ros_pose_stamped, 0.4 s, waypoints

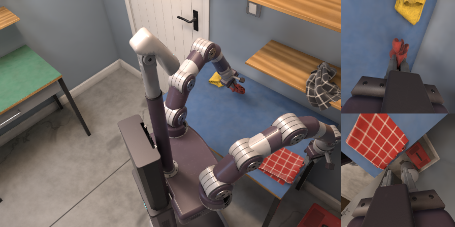R 544 -208 902, 2 9 -100, 98 -18 0, 30. L 521 384 887, 45 14 -88, 84 27 47, 12. Base. Camera -210 -591 2066, 21 62 -76, 90 -42 -9
right_pose: {position: {x: 0.5439, y: -0.2083, z: 0.9019}, orientation: {x: -0.767, y: -0.640, z: -0.035, w: 0.030}}
right_gripper: {position: 0.0300}
left_pose: {position: {x: 0.5205, y: 0.3840, z: 0.8868}, orientation: {x: 0.572, y: 0.783, z: 0.196, w: 0.143}}
left_gripper: {position: 0.0122}
base: {forward: 0.0000, left: 0.0000, turn_left: 0.000}

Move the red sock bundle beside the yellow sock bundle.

right_pose: {position: {x: 0.5440, y: -0.2084, z: 0.9018}, orientation: {x: -0.767, y: -0.640, z: -0.035, w: 0.030}}
left_pose: {position: {x: 0.5334, y: 0.3835, z: 0.8723}, orientation: {x: 0.568, y: 0.796, z: 0.171, w: 0.120}}
left_gripper: {position: 0.0069}
